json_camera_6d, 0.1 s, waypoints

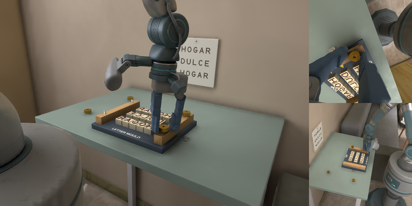R 9 65 595, -9 95 31, -97 -1 -22, 35. Base. Camera 311, 2 -95 -32
{"arm": {"position": [0.009, 0.065, 0.595], "rotation": [0.207, 0.325, -0.923, -0.974, -0.014, -0.224], "gripper": 0.035}, "base": [0.000, 0.000, 0.000]}

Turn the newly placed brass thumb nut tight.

{"arm": {"position": [0.013, 0.067, 0.588], "rotation": [0.675, 0.246, -0.696, -0.735, 0.141, -0.663], "gripper": 0.036}, "base": [0.000, 0.000, 0.000]}
